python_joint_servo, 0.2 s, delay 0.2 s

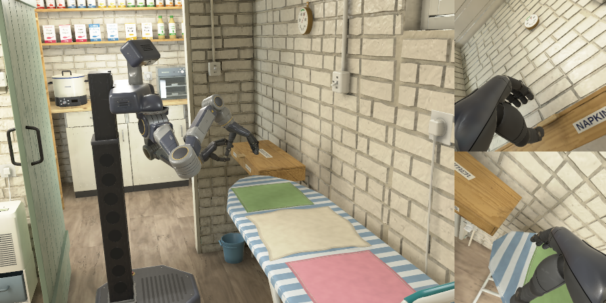R joints 70 76 -60 123 66 -96 41, 423 -265 177, 0 0 -100, 100 0 0, 96, tips 15 -12 123, 21 106 124, 4 106 125, -13 107 122, -28 104 102. L joints 78 30 -141 104 -99 -71 109, 455 84 82, 97 0 -26, -26 0 -97, 52, tips 15 -13 124, 21 -80 125, 4 -81 125, -12 -81 122, -28 -83 109. Torso joints 498. Base. Camera -19 -1925 651, 22 94 -26, 97 -23 -3
right.servo_j([1.227, 1.327, -1.053, 2.149, 1.158, -1.673, 0.712])
right.gripper.move(0.096)
right.move_thumb(0.015, -0.012, 0.123)
right.move_index(0.021, 0.106, 0.124)
right.move_middle(0.004, 0.106, 0.125)
right.move_ring(-0.013, 0.107, 0.122)
right.move_little(-0.028, 0.104, 0.102)
left.servo_j([1.356, 0.522, -2.469, 1.824, -1.730, -1.235, 1.899])
left.gripper.move(0.052)
left.move_thumb(0.015, -0.013, 0.124)
left.move_index(0.021, -0.080, 0.125)
left.move_middle(0.004, -0.081, 0.125)
left.move_ring(-0.012, -0.081, 0.122)
left.move_little(-0.028, -0.083, 0.109)
torso.move(0.498)
base.move(0.000, 0.000, 0.000)

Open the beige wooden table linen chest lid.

left.servo_j([1.278, 0.458, -2.315, 1.689, -1.761, -1.160, 1.983])
left.gripper.move(0.044)
left.move_thumb(0.016, -0.017, 0.124)
left.move_index(0.021, -0.077, 0.126)
left.move_middle(0.004, -0.079, 0.125)
left.move_ring(-0.012, -0.075, 0.122)
left.move_little(-0.028, -0.076, 0.109)
